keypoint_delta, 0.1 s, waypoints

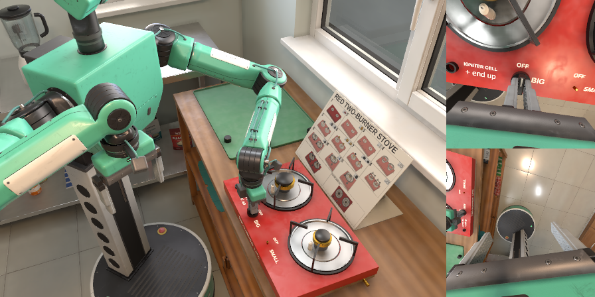R -215 573 549, 0 100 1, -73 0 -69, 110. L 40 952 816, 1 100 0, 33 0 -94, 11. Base. Camera 1055, -4 65 76, 100 6 0

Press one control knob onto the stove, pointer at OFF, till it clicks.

R500500500500500499500500499 L499512501496499511503499490 B500500500
